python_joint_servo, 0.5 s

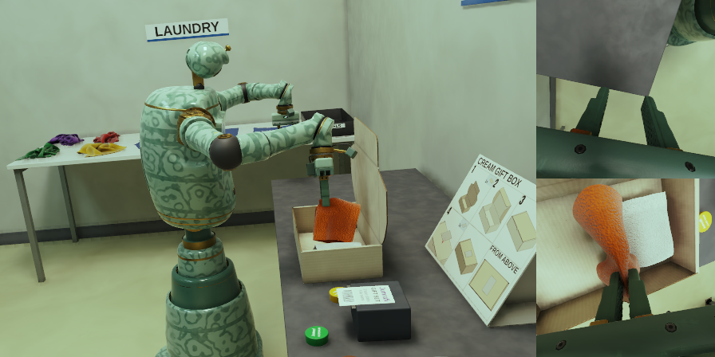R joints 86 74 -77 107 119 -130 79, 433 -469 159, -1 -32 -95, -2 -95 32, 9. L joints 103 68 -90 128 133 -114 7, 375 282 183, 0 -1 -100, -100 1 0, 41. Torso joints 337. Base. Camera 269 -1857 638, 1 96 -27, 100 -3 -8
right.servo_j([1.497, 1.286, -1.340, 1.863, 2.084, -2.277, 1.374])
right.gripper.move(0.009)
left.servo_j([1.799, 1.180, -1.570, 2.233, 2.321, -1.983, 0.127])
left.gripper.move(0.041)
torso.move(0.337)
base.move(0.000, 0.000, 0.000)

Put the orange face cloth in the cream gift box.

right.servo_j([1.463, 1.280, -1.346, 1.872, 2.034, -2.241, 1.372])
right.gripper.move(0.005)
